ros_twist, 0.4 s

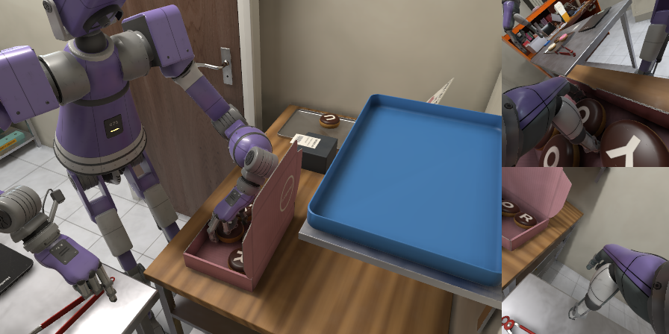R 431 -267 155, 0 0 -100, 94 34 0, 58, tips 15 -3 125, 15 97 125, 6 43 74, -10 40 66. L 404 106 22, 0 0 -100, 14 99 0, 85, tips 15 3 124, 24 -96 125, 7 -96 125, -10 -40 65. Base. Camera 1008 -324 818, -60 51 -62, 68 73 -4

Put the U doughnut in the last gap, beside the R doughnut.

right_twist: {linear: {x: 0.000, y: 0.000, z: 0.000}, angular: {x: 0.00, y: 0.00, z: 0.00}}
right_gripper: {position: 0.058}
right_thumb: {thumb_x: 0.000, thumb_y: 0.000, thumb_z: 0.000}
right_index: {index_x: 0.000, index_y: 0.000, index_z: 0.000}
right_middle: {middle_x: 0.000, middle_y: 0.000, middle_z: 0.000}
right_ring: {ring_x: 0.000, ring_y: 0.000, ring_z: 0.000}
left_twist: {linear: {x: -0.001, y: 0.000, z: 0.074}, angular: {x: 0.00, y: 0.00, z: 0.00}}
left_gripper: {position: 0.085}
left_thumb: {thumb_x: 0.000, thumb_y: 0.000, thumb_z: 0.000}
left_index: {index_x: 0.000, index_y: 0.000, index_z: 0.000}
left_middle: {middle_x: 0.000, middle_y: 0.000, middle_z: 0.000}
left_ring: {ring_x: 0.000, ring_y: 0.000, ring_z: 0.002}
cmd_vel: {linear: {x: 0.000, y: 0.000}, angular: {z: 0.000}}
